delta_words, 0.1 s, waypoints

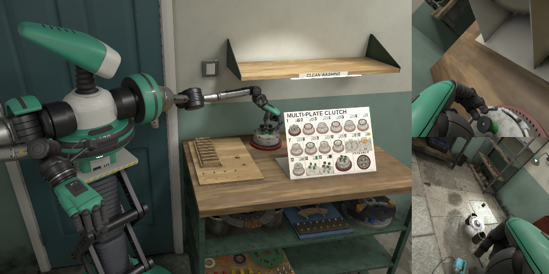R -252 523 566, 10 99 -9, 80 -13 -58, 5, tips 15 32 125, 16 61 126, 7 43 74, -10 40 66, -21 39 59. L 344 698 1517, 0 100 0, -100 0 6, 26, tips 16 -26 124, 24 -68 126, 5 -67 125, -10 -40 63, -22 -39 57. Base. Camera 801, 0 44 90, 100 0 0

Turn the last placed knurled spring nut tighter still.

R right 0 ccw 1 open 1t500500500i501500500m500500500r500500500l500500500 L right 0 ccw 5 open 1t500500500i499500500m500500500r500500502l501500502 B500500500
